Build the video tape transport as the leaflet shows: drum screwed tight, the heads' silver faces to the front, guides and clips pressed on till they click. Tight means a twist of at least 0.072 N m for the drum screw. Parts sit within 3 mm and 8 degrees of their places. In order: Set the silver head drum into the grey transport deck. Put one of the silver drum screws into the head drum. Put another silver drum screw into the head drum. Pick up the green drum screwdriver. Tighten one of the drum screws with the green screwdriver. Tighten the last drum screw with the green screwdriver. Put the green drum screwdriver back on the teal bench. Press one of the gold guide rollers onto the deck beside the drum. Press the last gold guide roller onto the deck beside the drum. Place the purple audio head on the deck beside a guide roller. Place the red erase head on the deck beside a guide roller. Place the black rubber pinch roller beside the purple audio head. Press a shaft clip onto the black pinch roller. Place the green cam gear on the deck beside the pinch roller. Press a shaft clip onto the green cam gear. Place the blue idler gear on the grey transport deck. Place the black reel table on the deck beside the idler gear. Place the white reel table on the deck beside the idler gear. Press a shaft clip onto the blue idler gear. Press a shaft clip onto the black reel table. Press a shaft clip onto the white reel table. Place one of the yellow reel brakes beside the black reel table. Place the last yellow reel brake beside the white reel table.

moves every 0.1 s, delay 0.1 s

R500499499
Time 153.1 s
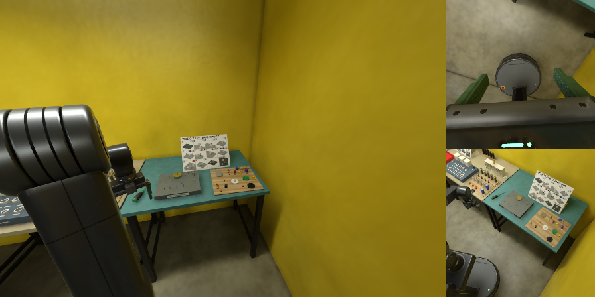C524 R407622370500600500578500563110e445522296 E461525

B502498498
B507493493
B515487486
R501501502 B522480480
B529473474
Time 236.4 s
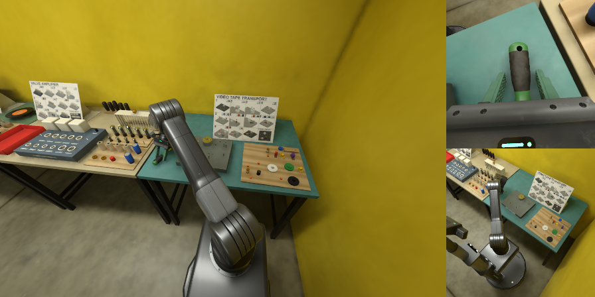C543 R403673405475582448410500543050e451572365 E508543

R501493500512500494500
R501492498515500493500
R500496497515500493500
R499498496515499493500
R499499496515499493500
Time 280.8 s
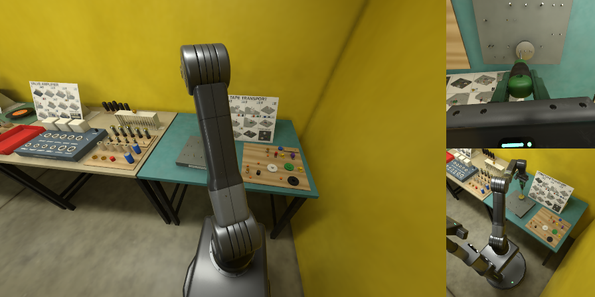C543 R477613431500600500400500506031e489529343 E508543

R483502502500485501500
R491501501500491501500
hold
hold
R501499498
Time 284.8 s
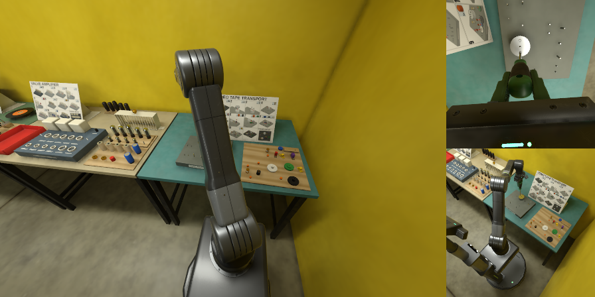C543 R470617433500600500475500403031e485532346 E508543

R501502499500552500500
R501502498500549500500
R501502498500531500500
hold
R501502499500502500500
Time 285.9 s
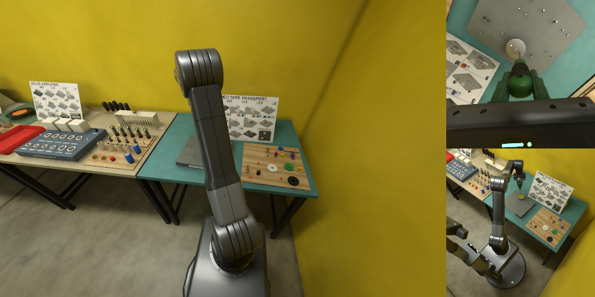C543 R470617433500600500415500448031e485532345 E508543

R501496499500478501500
R501498499500458500500
R501499499500449500500
R501499498500448500500
R501499498500448500500
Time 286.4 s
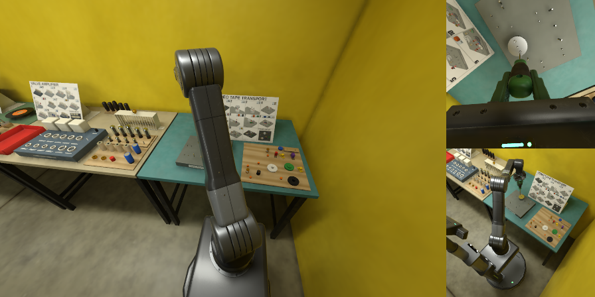C543 R470616433500600500453500412031e485532345 E508543

R501498499500447500500
R501499499500447500500
R501499499500448500500
R501499499500448500500
R501499499500447500500
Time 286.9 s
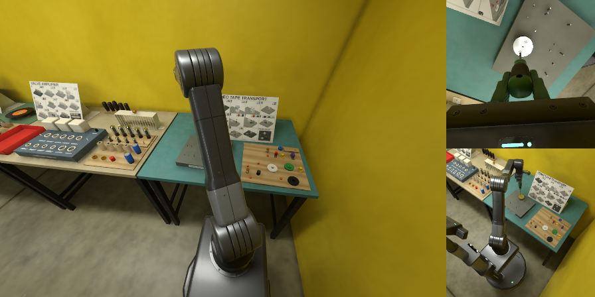C543 R470616433500600500549500413031e485532345 E508543

R502499499500447500500
R502499499500447500500
R501499499500447500500
R500499499500448500500
R500499499500448500500
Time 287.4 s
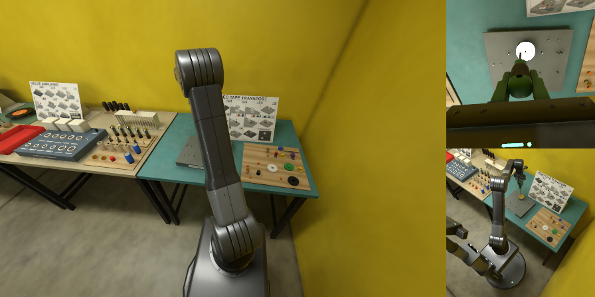C543 R470616433500600500600500496031e485532345 E508543

R501499499500447500500
R501499499500447500500
R501499499500447500500
R500498499500448500500
R500498499500448500500
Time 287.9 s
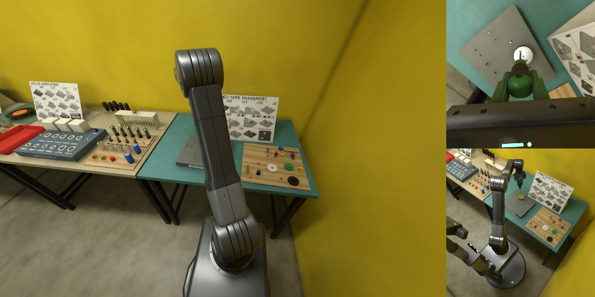C543 R470616433500600500557500582031e485532345 E508543

R501499499500447500500
R501499499500447500500
R501499499500447500500
R500499498500451500500
R500501498500470501500
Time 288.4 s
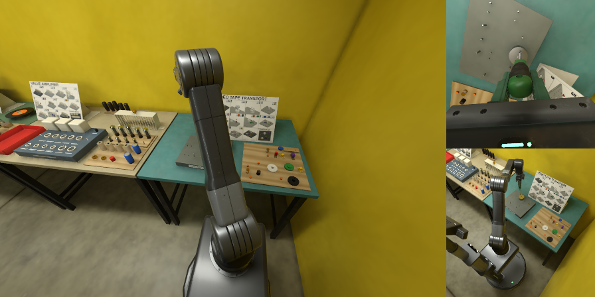C543 R470616433500600500461500592031e485532345 E508543

R501504499500490501500
R502504499
R501503499500503500500
R501501499500522500500
R501501499500543500500
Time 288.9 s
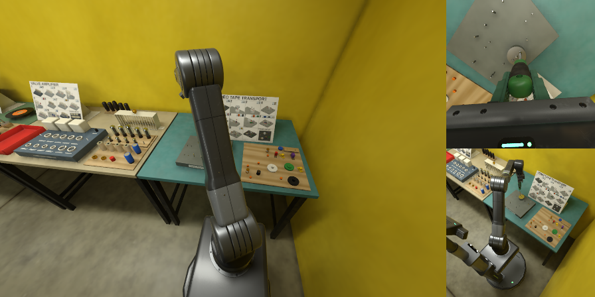C543 R470617433500600500439500580031e485532346 E508543

R501501499500552500500
R501501499500553500500
R501501498500553500500
R501501498500554500500
R501501498500554500500
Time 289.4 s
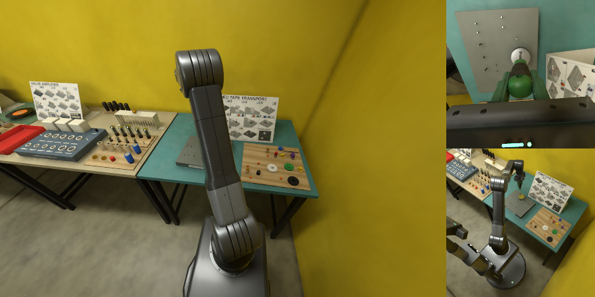C543 R470617433500600500526500597031e485532346 E508543

R501501499500553500500
R501501499500553500500
R501501498500554500500
R501501498500554500500
R501501498500554500500
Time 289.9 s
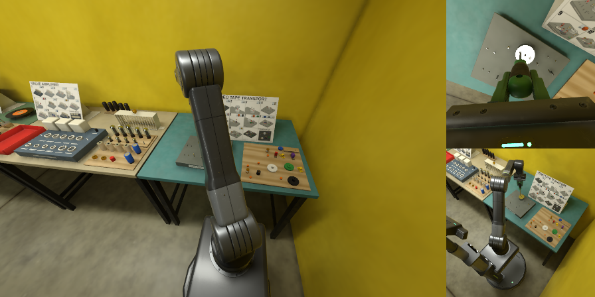C543 R470617433500600500595500530031e485532346 E508543

R500501498500554500500
R500501498500553500500
R500501498500553500500
R501501499500554500500
R501501499500554500500
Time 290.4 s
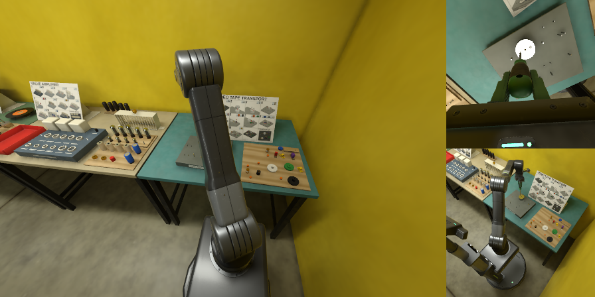C543 R470617433500600500576500435031e485532345 E508543

R501501498500553500500
R500501498500553500500
R500501498500554500500
R500501498500554500500
R501501498500553500500
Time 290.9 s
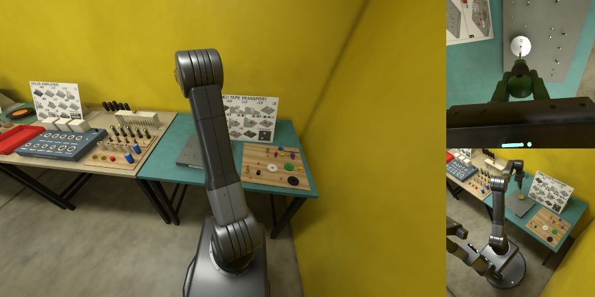C543 R470617433500600500486500401031e485532346 E508543

R501501499500553500500
R501501499500550500500
R500501499500532500500
hold
hold
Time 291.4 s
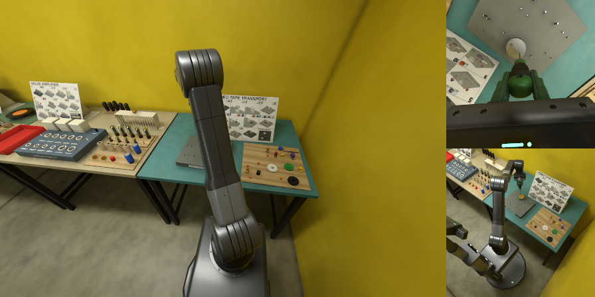C543 R470617433500600500416500446031e485532346 E508543

R501501498
hold
R501499498
R500497499500501500500
R500495498
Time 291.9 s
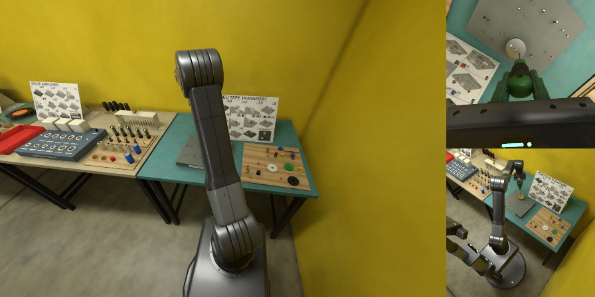C543 R470617433500600500415500447031e485532345 E508543

R501494498500496500500
R501495499500477500500
R501498499500458500500
R501499499500450500500
R501499499500448501500
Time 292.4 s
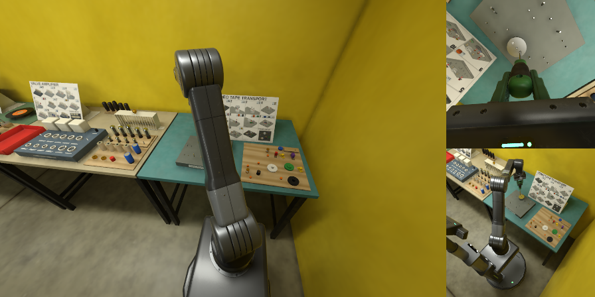C543 R470616433500600500437500423031e485532345 E508543

R501499499500447501500
R502499498500447500500
R502499498500448500500
R501499499500448500500
R501499500500447500500
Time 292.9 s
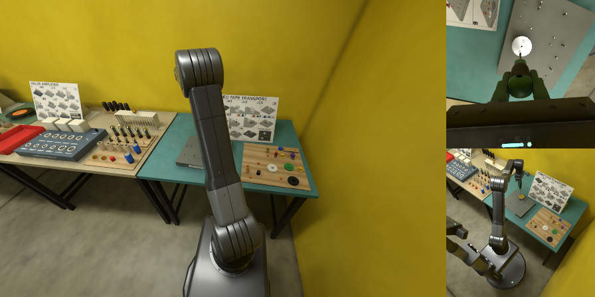C543 R470616433500600500531500405031e485532345 E508543

R501499499500447500500
R501499499500448500500
R501498499500448500500
R501498499500447500500
R501499499500447500500
